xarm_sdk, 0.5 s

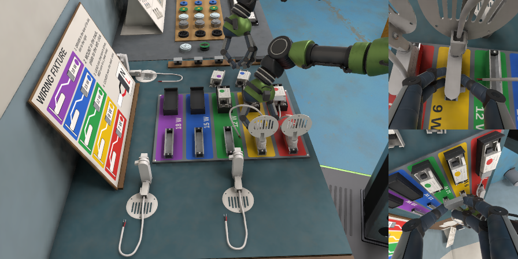R 504 58 149, -24 57 -79, -97 -15 20, 15, tips 0 -18 145, 12 24 146, -12 3 140. L 401 231 41, -17 47 -86, 95 33 0, 19, tips 0 18 144, 12 -18 146, -12 -18 146. Base. Camera 330 999 764, 24 -68 -69, -95 -31 -3
right.set_servo_cartesian([504.2, 58.0, 148.8, 166.0, 35.9, -89.7])
right.set_gripper_position(99)
right.move_thumb(0.0, -18.0, 145.0)
right.move_index(11.5, 24.5, 146.3)
right.move_middle(-11.5, 3.0, 140.4)
left.set_servo_cartesian([400.6, 230.7, 40.9, -179.8, -30.2, 108.9])
left.set_gripper_position(131)
left.move_thumb(0.0, 18.1, 144.2)
left.move_index(11.5, -18.3, 145.8)
left.move_middle(-11.5, -18.4, 146.0)
base.move(0.0, 0.0, 0.0)

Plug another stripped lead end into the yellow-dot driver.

right.set_servo_cartesian([513.2, 31.5, 149.4, 166.0, 35.9, -89.7])
right.set_gripper_position(0)
right.move_thumb(0.0, 0.0, 138.0)
right.move_index(11.5, -3.6, 135.3)
right.move_middle(-11.5, 3.3, 140.4)
left.set_servo_cartesian([401.4, 227.6, 46.6, -180.1, -30.1, 109.0])
left.set_gripper_position(225)
left.move_thumb(0.0, 26.6, 145.5)
left.move_index(11.5, -25.6, 146.1)
left.move_middle(-11.5, -25.2, 146.4)
